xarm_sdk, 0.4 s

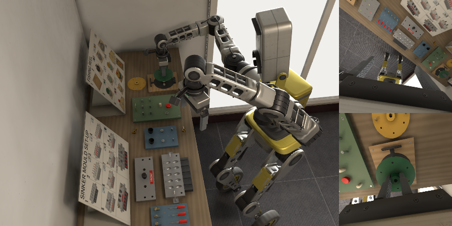R 228 -587 907, 0 0 -100, -37 -93 0, 23. L 446 40 1303, 0 0 -100, 0 -100 0, 110. Base. Camera 861 649 2166, -31 -58 -76, -86 50 -3
right.set_servo_cartesian([228.0, -586.8, 907.3, -179.8, 0.2, -22.0])
right.set_gripper_position(178)
left.set_servo_cartesian([446.4, 40.4, 1302.8, 179.9, -0.1, 0.0])
left.set_gripper_position(850)
base.move(0.0, 0.0, 0.0)

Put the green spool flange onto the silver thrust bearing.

right.set_servo_cartesian([228.2, -586.8, 900.9, -179.8, 0.1, -22.0])
right.set_gripper_position(0)
left.set_servo_cartesian([446.4, 40.5, 1302.9, 179.9, -0.1, 0.0])
